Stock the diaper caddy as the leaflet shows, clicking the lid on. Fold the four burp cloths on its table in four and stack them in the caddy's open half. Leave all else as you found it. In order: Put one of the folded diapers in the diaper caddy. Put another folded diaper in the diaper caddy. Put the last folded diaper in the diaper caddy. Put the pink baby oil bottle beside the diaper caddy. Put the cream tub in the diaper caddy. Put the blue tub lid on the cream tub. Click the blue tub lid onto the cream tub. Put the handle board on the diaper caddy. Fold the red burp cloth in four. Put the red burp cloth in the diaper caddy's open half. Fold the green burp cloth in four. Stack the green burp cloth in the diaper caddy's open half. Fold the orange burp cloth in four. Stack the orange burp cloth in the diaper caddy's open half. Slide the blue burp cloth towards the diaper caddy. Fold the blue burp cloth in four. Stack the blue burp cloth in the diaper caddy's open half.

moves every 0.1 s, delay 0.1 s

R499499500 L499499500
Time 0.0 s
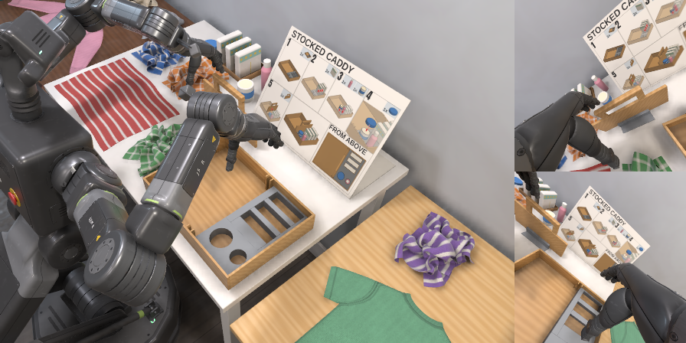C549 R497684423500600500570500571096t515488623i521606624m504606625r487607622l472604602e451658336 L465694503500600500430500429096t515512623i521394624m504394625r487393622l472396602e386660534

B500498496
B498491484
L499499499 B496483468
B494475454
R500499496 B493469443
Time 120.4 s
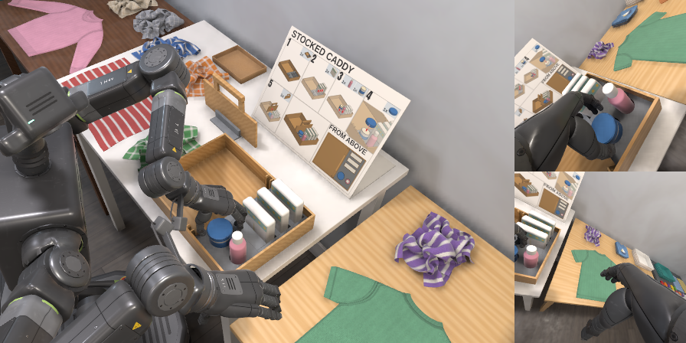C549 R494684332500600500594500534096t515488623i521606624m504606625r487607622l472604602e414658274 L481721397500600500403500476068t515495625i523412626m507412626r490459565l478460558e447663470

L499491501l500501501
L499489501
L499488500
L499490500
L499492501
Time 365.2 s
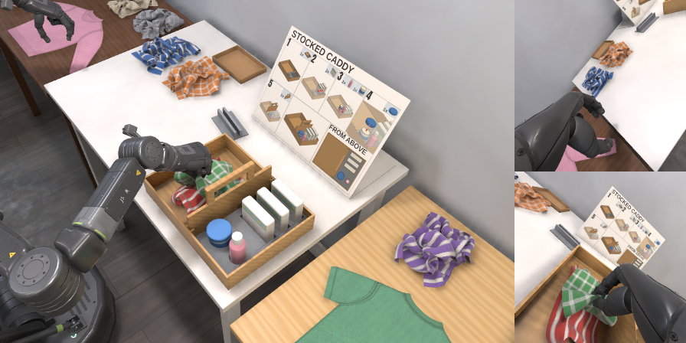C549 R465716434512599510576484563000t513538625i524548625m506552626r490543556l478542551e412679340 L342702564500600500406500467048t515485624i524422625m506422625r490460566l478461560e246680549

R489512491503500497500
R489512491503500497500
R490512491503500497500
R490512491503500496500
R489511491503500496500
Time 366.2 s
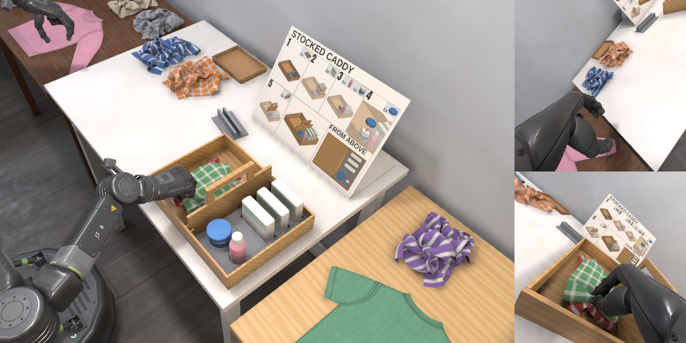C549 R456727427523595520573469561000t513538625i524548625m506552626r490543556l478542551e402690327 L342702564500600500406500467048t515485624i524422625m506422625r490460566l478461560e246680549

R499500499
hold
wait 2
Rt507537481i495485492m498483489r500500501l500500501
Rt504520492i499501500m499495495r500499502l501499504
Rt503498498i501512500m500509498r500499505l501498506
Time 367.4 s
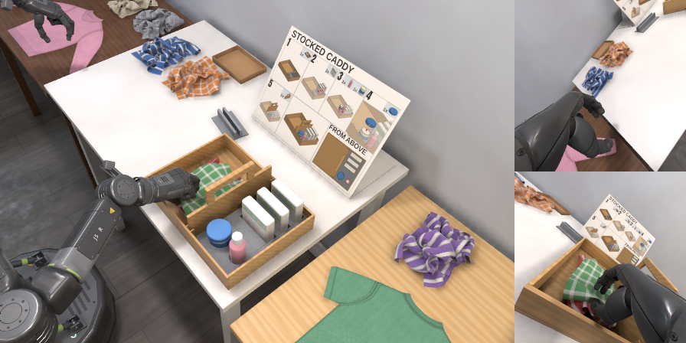C549 R456728426524595520573468560025t515527624i524568625m506567625r490541562l478540558e401691326 L342702564500600500406500467048t515485624i524422625m506422625r490460566l478461560e246680549

Rt500501500i500498500r500500502
Rr500500502
hold
Rr500499501
Rr500499501
Rl501499500
R499496499
R498493498
R496488498499500501500
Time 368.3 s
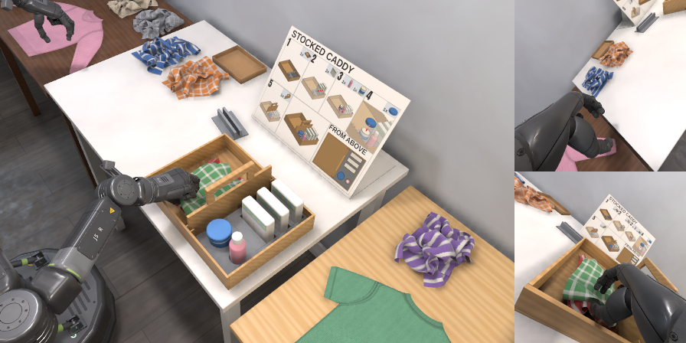C549 R456727426524595520573468560024t515527624i524566625m506567625r490540566l479539560e401691326 L342702564500600500406500467048t515485624i524422625m506422625r490460566l478461560e246680549

R495484497498501501500
R495479498498501502500
R495475498497500504500
R496473500496500506500
R496473501495500506500
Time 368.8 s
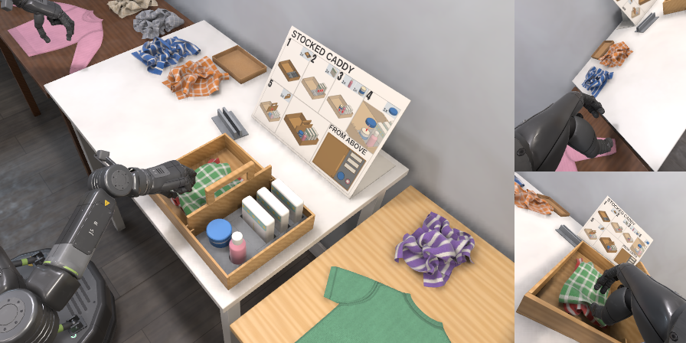C549 R454719425521596517575473561024t515527624i524566625m506567625r490540566l479539560e402689327 L342702564500600500406500467048t515485624i524422625m506422625r490460566l478461560e246680549

R496473505494499506500
R496475508494498507500e512478517
R497475511494498506500
R498476513495497506500
R498478515495497505500
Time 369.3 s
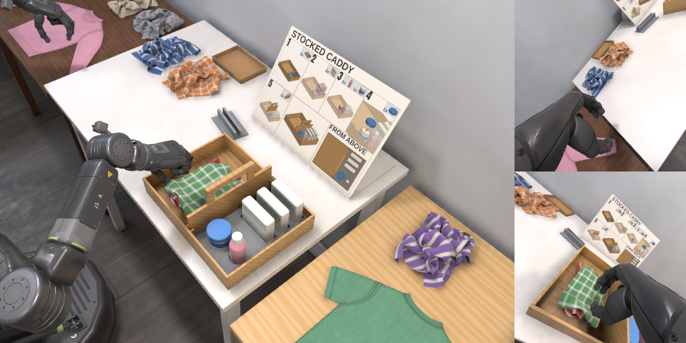C549 R452706428510599508576487564024t515527624i524566625m506567625r490540566l479539560e408680334 L342702564500600500406500467048t515485624i524422625m506422625r490460566l478461560e246679549

R498478516496496505500
R498481515497497504500
R498484512497497503500
R499489508498498502500e503486512
R499492505499499501500
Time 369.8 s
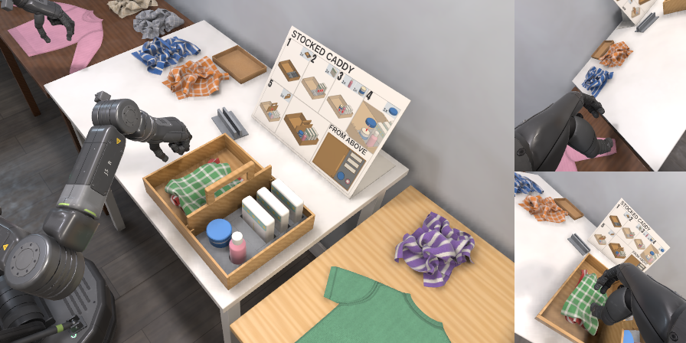C549 R451697435502600501572498569024t515527624i524566625m506567625r490540566l479539560e413671344 L342702564500600500406500467048t515485624i524422625m506422625r490460566l478461560e246679549

R499495502
hold
R500499499500500500500
hold
hold
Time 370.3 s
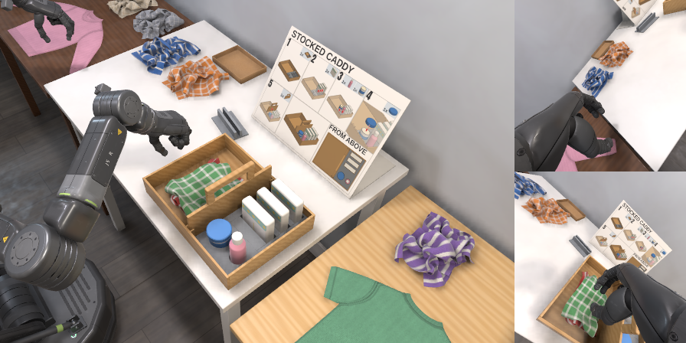C549 R450695437500600500572500570024t515527624i524566625m506567625r490540566l479539560e413668346 L342702564500600500406500467048t515485624i524422625m506422625r490460566l478461560e246680549

R499499500
B501501500
B505508500
B512522501
B519535501
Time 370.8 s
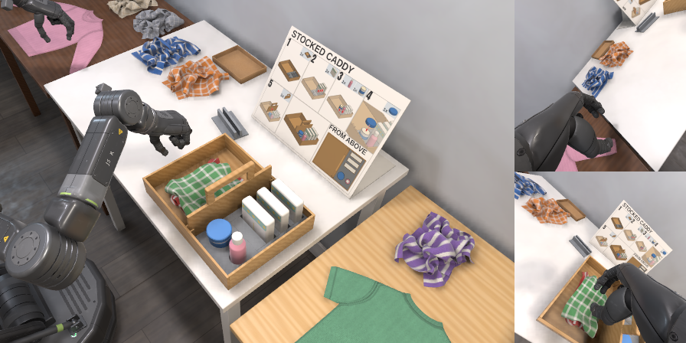C549 R451695437500600500572500570024t515527624i524566625m506567625r490540566l479539560e413668348 L342702565499600501406500467048t515485624i524422625m506422625r490460566l478461560e246680550

B522541501
B521539501
B517531501
B509516500
hold
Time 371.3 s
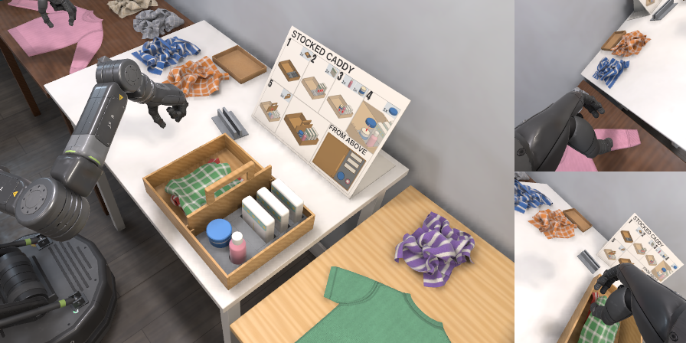C549 R446695463501600499571500570024t515527624i524566625m506567625r490540566l479539560e409668370 L337703590500600499406500466048t515485624i524422625m506422625r490460566l478461560e241680572

hold
hold
hold
hold
hold
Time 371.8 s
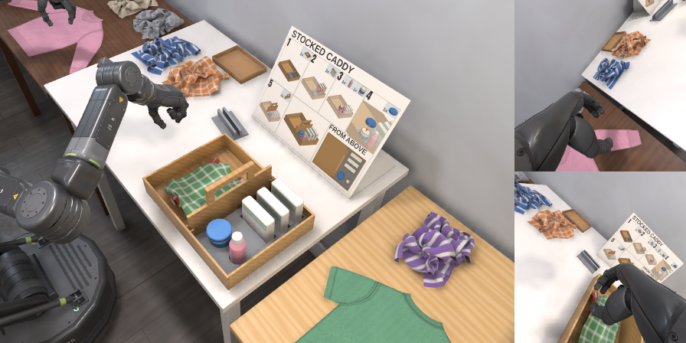C549 R446695461500600500571500570024t515527624i524566625m506567625r490540566l479539560e409668371 L337702588500600500406500466048t515485624i524422625m506422625r490460566l478461560e241680572

hold
hold
R499500503500499500500t500495500i500505500m500504500 L504498497
R499501511500498500500t500490500i500510500m500510500 L510499496500501500500
R498502521500497500500t500489500i500511500m500511500 L519500493500502500500
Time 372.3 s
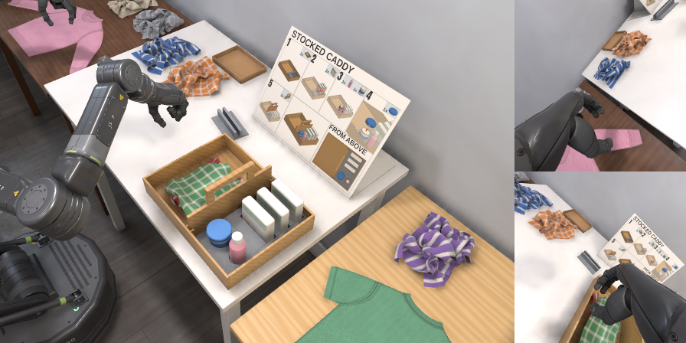C549 R446695462500600500571500570024t515527624i524566625m506567625r490540566l479539560e409668371 L337702589500600500406500466048t515485624i524422625m506422625r490460566l478461560e241680573

R498503528500496500500 L527499490500502500500
R497504536500495500500 L535498487500502500500
R497505540501494500500 L540498485500503499500
R496506544501493500500e509489535 L542499484500504499500
R496506545500493500500 L543499483500504499500
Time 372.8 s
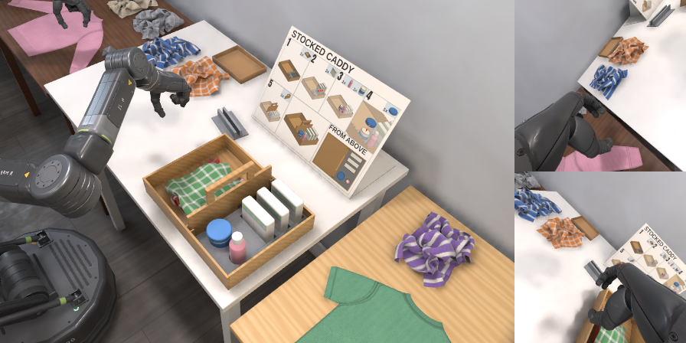C549 R445697475500600499566500575047t515516624i524578625m506578625r490540566l479539560e413664383 L350702584499600500405499469048t515485624i524422625m506422625r490460566l478461560e254676576

R496507544500494500500 L543500484500503500500e540488501
R496511542501494500500 L542502485501503500500
R496513542501494500500 L542503485501503499500
R496516542501494499500 L543505485500503499500
R496517542501494499500 L543506486500503499500
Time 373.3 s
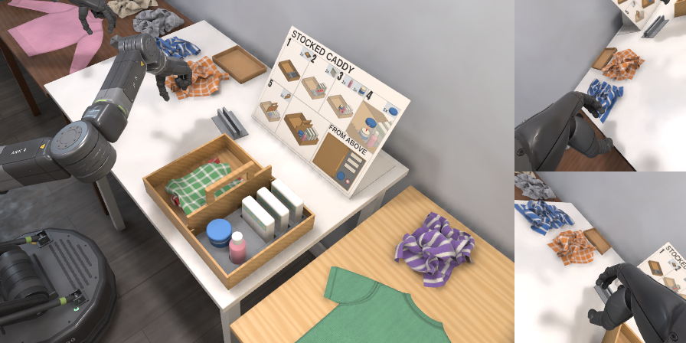C549 R443702500499600500556501583047t515516624i524578625m506578625r490540566l479539560e417661402 L375703576499600500403500476048t515485624i524422625m506422625r490460566l478461560e274672577

R496518542501494500500e502506538 L543507487500503500500
R497518541500494500500e500507539 L542508487500502500500
R496518540500495500500e499509540 L541507487500502499500e540499488
R496516535500495499500e498511536 L536506489501503499500
R497512529501496499500e497508530 L530503490
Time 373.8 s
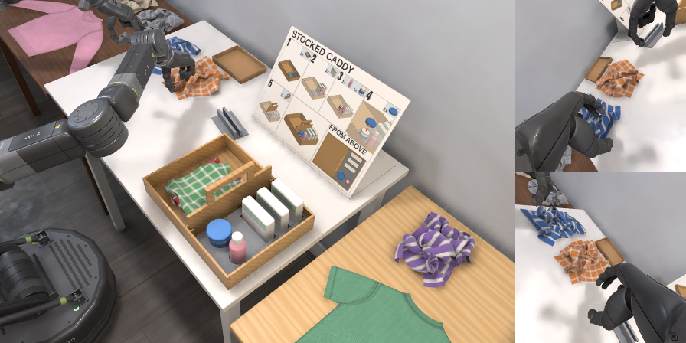C549 R442712522499600499547501588047t515516624i524578625m506578625r490540566l479539560e418665422 L397708570499600499402499481048t515485624i524422625m506422625r490460566l478461560e296672572

R497509521501497500500e497507522 L521504492
R498506514e498507516 L514502494500501499500
R499502506 L507500497
R499500501
hold
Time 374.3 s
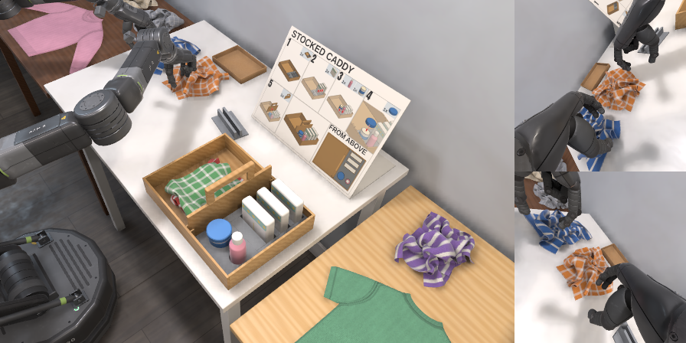C549 R441717532499600500543500590047t515516624i524578625m506578625r490540566l479539560e417668432 L408709566500600500401500484048t515485624i524422625m506422625r490460566l478461560e306672568

hold
hold
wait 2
L498499500
hold
hold
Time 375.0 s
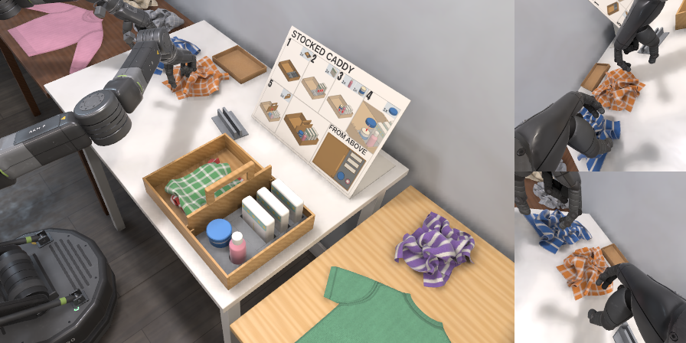C549 R441717532500600500543500590047t515516624i524578625m506578625r490540566l479539560e417668432 L408710567500600500401500483048t515485624i524422625m506422625r490460566l478461560e306672568

L499499500
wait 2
R500498498500499499500 L500500498500501500500t500494500i500506500m500506500
R500498495 L502503496500502499500t500488500i500511500m500511500
R502498492500499500500 L504507493500504498500t500488500i500512500m500512500
R503497489500499500500 L506510492500507498500t500489500i500513500m500512500
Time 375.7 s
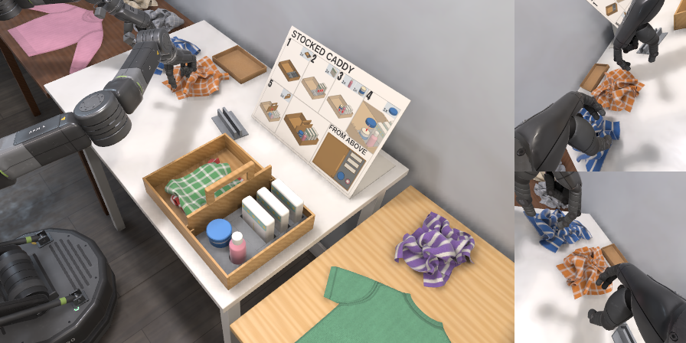C549 R441717531500600500542500591047t515516624i524578625m506578625r490540566l479539560e417668431 L408711566501600500401501485033t515477624i524429626m506429626r490460566l478461560e306673568

R504497486500498500500 L508512490500508497500t500492500i500506500m500505500
R505496483500497500500 L509515489500509496500t500497500i500505500m500505500
R505497482500497500500 L509516488500510496500t500497500
R505497482500497500500 L510517488500510496500t500496499i499505499m500504499l501500499
R505496483500497500500 L510516488500510496500t500498500i500501500m500501500l501500500
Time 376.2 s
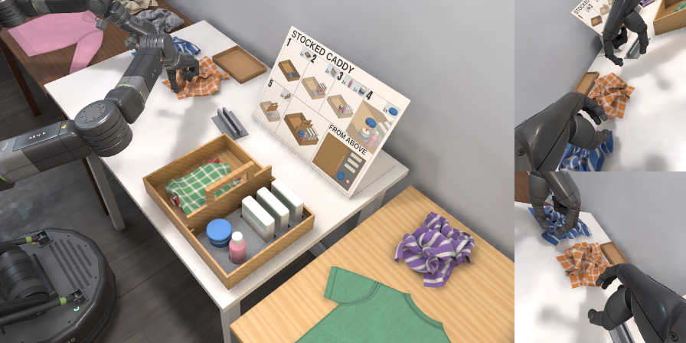C549 R444716524500600500539500592047t515516624i524578625m506578625r490540566l479539560e419668425 L413718561506600499400506501014t515468625i524439626m506439626r490460566l478461560e308679569

R505496483500498500500 L510516488500510496500
R504496485500498500500 L510517489500509496500
R503497487500498500500 L511517490500507497500
R502498491 L512516492500505497500
R502499493 L512516493500504498500
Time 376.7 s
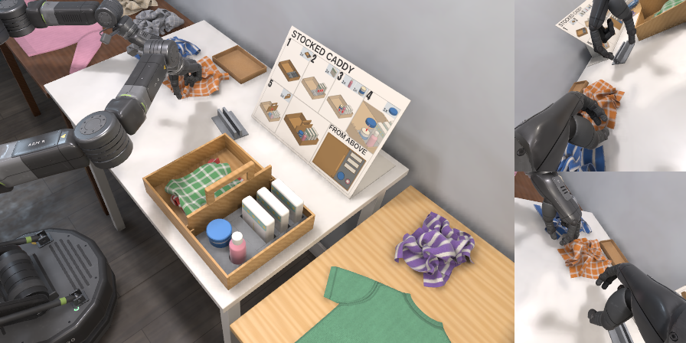C549 R447715516500600500535500594047t515516624i524578625m506578625r490540566l479539560e420670417 L420727556512599498402512516012t515467624i524440626m506440626r490460566l479461560e312687567

R500498497 L512514496
L510512497
L507508498
L504505499
L502501500
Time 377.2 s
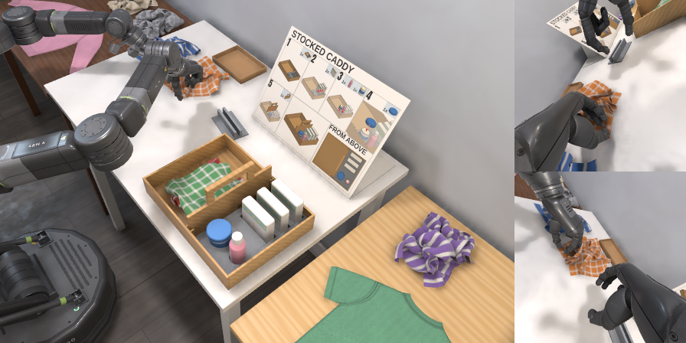C549 R447715515500600500535500594047t515516624i524578625m506578625r490540566l479539560e420670416 L425734554513599497403513518012t515467624i524440626m506440626r490460566l479461560e317692564

hold
L499499499
hold
hold
hold
hold
R498499500
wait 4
L499500500
L499501500
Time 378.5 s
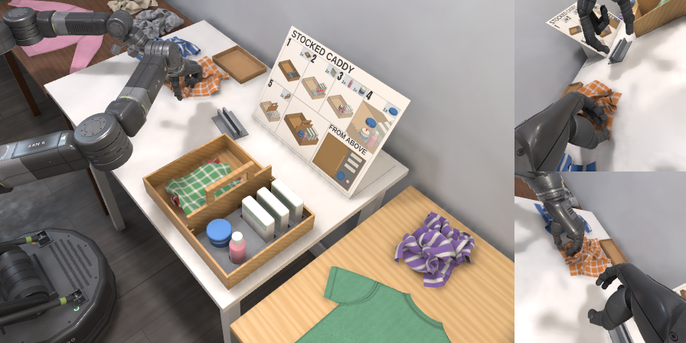C549 R447715515500600500535500594047t515516624i524578625m506578625r490540566l479539560e420670416 L426735554513599498403513518012t515467624i524440626m506440626r490460566l479461560e318692563

L500501499
L500501500
L500502500e503499498
L499502500
L499500500500499499500
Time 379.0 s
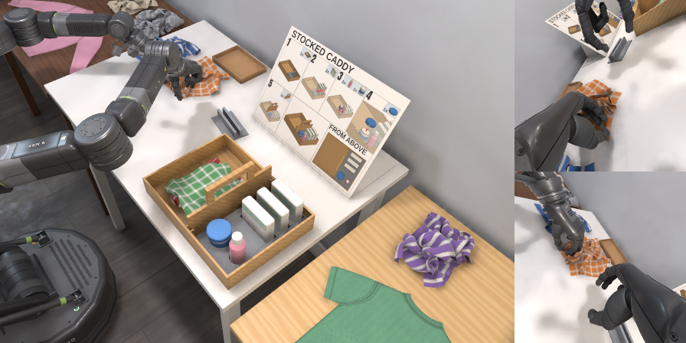C549 R447715515500600500535500594047t515516624i524578625m506578625r490540566l479539560e420670416 L426736554513599498403513518012t515467624i524440626m506440626r490460566l479461560e319693563

hold
hold
hold
L500499499t500503500i500497500m500498500
L500499499500500501500t500509500i500492500m500492500
L502499499500500502500t500517500i500487500m500487500
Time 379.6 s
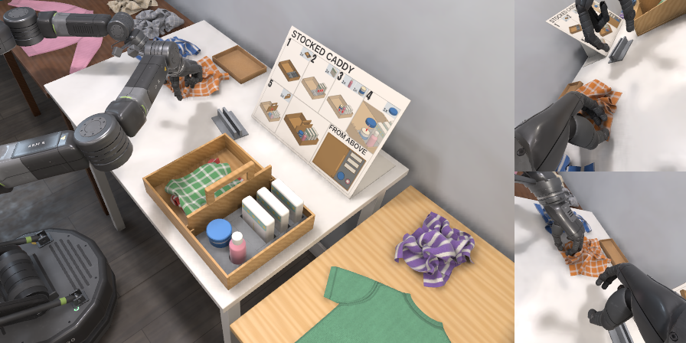C549 R447715515500600500535500594047t515516624i524578625m506578625r490540566l479539560e420670416 L427736554514599498403514517014t515468624i524439626m506439625r490460566l479461560e318692563

L503499499500500502500t500522499i500486500m500485500
L503499498500500502500t500520499m500490500
L502500499500500502500t500515499
L503500500501500502500t500509499
L503500499501500502500t500504500i500501500m500501500
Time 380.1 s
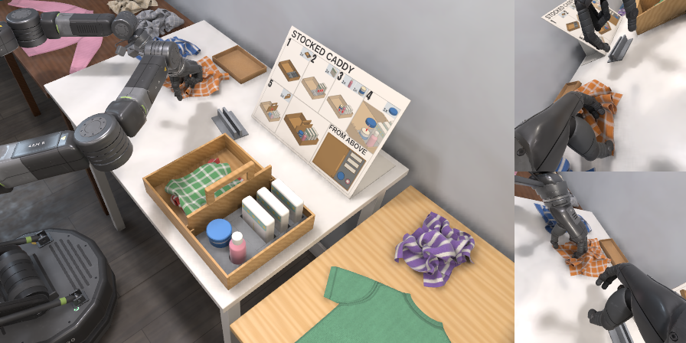C549 R447715515500600500535500594047t515516624i524578625m506578625r490540566l479539560e420670416 L428736553510599498402510517052t515490623i524424626m506423625r490460566l479461560e322692560

L503499499500500502500t500491501i499505499m500504499r500500499l500500499
L503499499500500502500t501478500i499509499m500509498r500500497l500500497
L503499499t502468495i499513497m500512496
Lt502476495i499511498m500510497r500500497l501500497
L500498499500500500500t500490498i500507499m500507499r500500497l501499497
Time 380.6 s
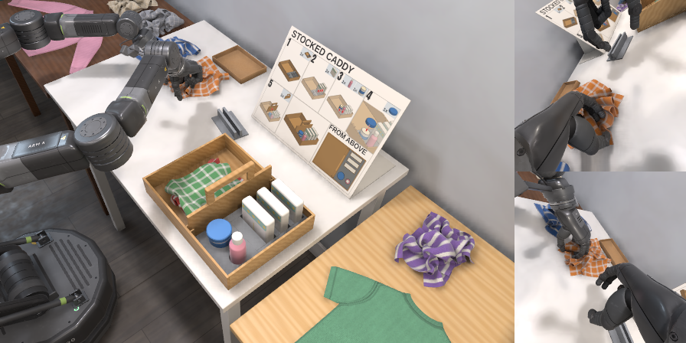C549 R447715515500600500535500594047t515516624i524578625m506578625r490540566l479539560e420670416 L431736553506600498402506518019t516468622i523435624m506434622r490460563l479461557e326691557

Lt499503502m500503502
Lt499507503i501500501m500501502r500500497l500500498
Lt499506502r500499497l500500498
Lt500504502i500500502m500501501r500499498l500499498
Lt500503501i500501501r500498500l500499499
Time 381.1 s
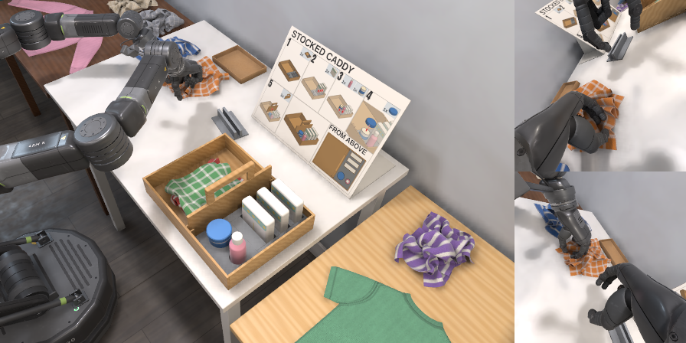C549 R447715515500600500535500594047t515516624i524578625m506578625r490540566l479539560e420670416 L431736553506600498402506518016t515469623i523438624m506438624r490460559l479460553e327691556

Ll500500501
L498499500i500502500m500501500r500500502l500500502
Lr500500503l500501503
L498499500501500501500r500501503l501501503
L499500500501500502500t500501501r500500503
Ll501500502
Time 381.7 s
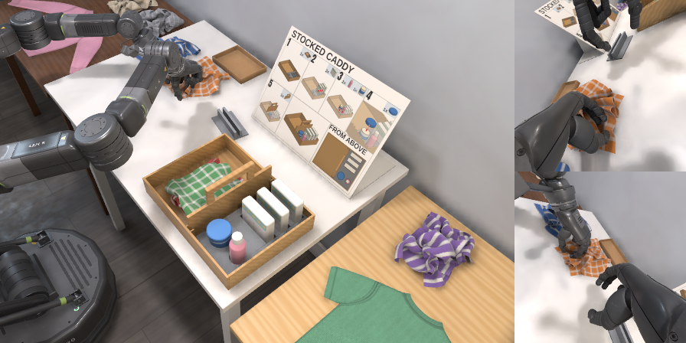C549 R447715515500600500535500594047t515516624i524578625m506578625r490540566l479539560e420670416 L431736553505600499402505518016t515471623i523440625m506439625r490459562l479461556e327691556

L499500499500500502500r500500502
L498500500500500502500l500500501
L498500500500500502500m500501501l500500501
hold
hold
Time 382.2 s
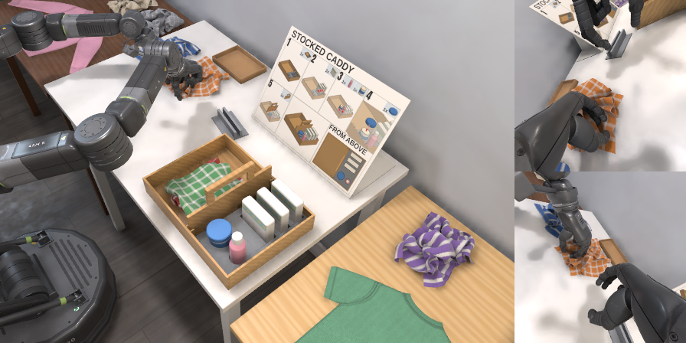C549 R447715515500600500535500594047t515516624i524578625m506578625r490540566l479539560e420670416 L431736553502600499402502518016t515471624i523440625m506440625r490459564l479461558e328690554

Lt499500500i500501500
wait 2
L499499500500500499500m500501500r500500501
hold
L498498500500501498500
L498497500500501497500
L498497500500500497500t500499500
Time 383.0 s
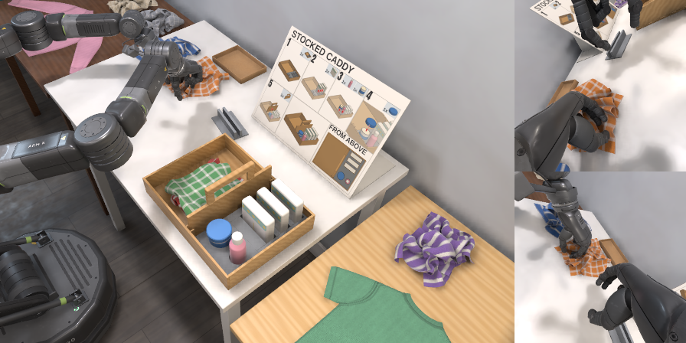C549 R447715515500600500535500594047t515516624i524578625m506578625r490540566l479539560e420670416 L431736553503600499402503518014t515471624i523441625m506441625r490459565l479461558e328691555

L498497499500500498500
L498498500i500501500
L499498500500500499500t500503500i501492500m500492500r500500501l500500501
L499499500t500509500i501486500m500487500
Lt500513500i500482500m500483500
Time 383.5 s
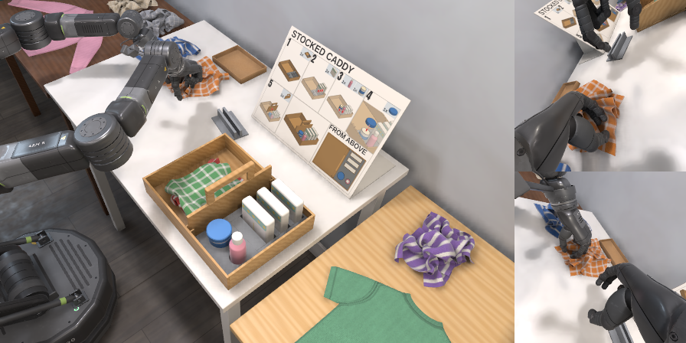C549 R447715515500600500535500594047t515516624i524578625m506578625r490540566l479539560e420670416 L431736553506600499402506518015t515470624i523441625m506440625r490459565l479461559e327691556

hold
hold
hold
hold
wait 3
L499499499500500501500
